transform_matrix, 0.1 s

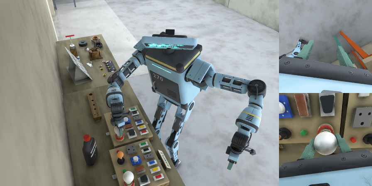R 548 -8 133, 0 0 -100, 27 96 0, 58. L 249 646 107, 0 1 -100, 97 24 0, 68. Base. Camera 1151 802 1258, -55 -55 -63, -70 72 -2
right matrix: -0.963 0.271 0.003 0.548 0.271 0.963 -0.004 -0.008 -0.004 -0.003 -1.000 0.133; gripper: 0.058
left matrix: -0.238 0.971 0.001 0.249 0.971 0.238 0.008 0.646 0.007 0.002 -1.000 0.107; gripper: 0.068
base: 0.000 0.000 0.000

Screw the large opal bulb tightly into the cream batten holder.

right matrix: -0.911 0.411 0.001 0.548 0.411 0.911 -0.009 -0.009 -0.005 -0.008 -1.000 0.128; gripper: 0.053
left matrix: -0.238 0.971 0.000 0.249 0.971 0.238 0.008 0.646 0.008 0.002 -1.000 0.107
